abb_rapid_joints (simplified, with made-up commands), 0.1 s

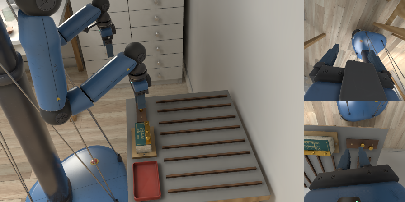R joints -19 -14 125 0 -112 19, 324 -133 80, 0 -1 -100, 0 100 -1, 28. L joints 18 -21 133 0 -111 -18, 281 280 90, 0 0 -100, 0 -100 0, 94. Torso joints 720. Base. Camera 142 -1017 880, 19 73 -66, 95 -29 -5
T_ROB_R: MoveAbsJ [-18.9,-13.8,125.1,-0.2,-111.6,18.6], v10, fine, tool0;
T_ROB_R: g_MoveTo 28.0;
T_ROB_L: MoveAbsJ [17.7,-21.5,132.8,0.0,-111.3,-17.8], v10, fine, tool0;
T_ROB_L: g_MoveTo 94.0;
Set_torso [719.7];
Set_base [0.0,0.0,0.0];

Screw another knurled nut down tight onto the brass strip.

T_ROB_R: MoveAbsJ [-22.7,-12.5,121.6,0.0,-109.6,-4.9], v200, fine, tool0;
Set_base [0.1,0.0,0.0];
